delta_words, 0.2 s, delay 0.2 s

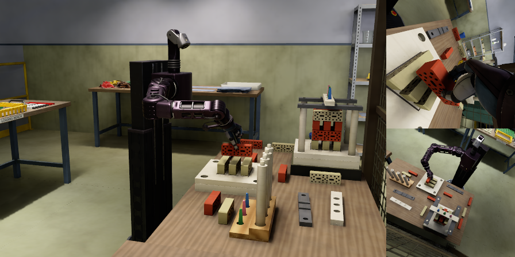R 183 416 1589, 41 90 -11, 27 0 96, 24, tips 13 20 104, 21 57 106, 6 57 105, -9 35 47, -18 35 43. Base. Camera 586, 0 21 98, 100 0 0

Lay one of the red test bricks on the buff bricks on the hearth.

R left 17 up 1 near 28 tipaway 0 close 15t502526491i497485495m499487495r500500500l501499501 B500500500
